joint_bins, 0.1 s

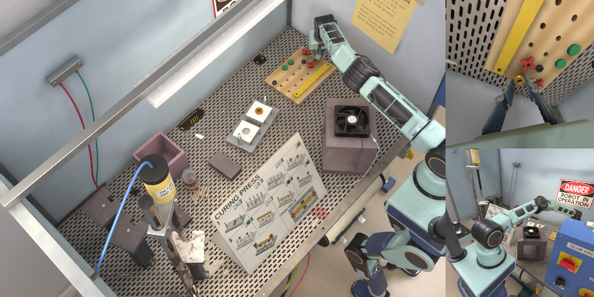R joints 2 80 -48 46 48 51 9, 731 -281 56, 22 -22 -95, 70 71 -1, 29. Torso joints 375. Base. Camera -115 907 1746, 42 -30 -86, -70 -71 -9

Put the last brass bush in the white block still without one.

128 125 128 129 127 130 128 1 128 128 128 128
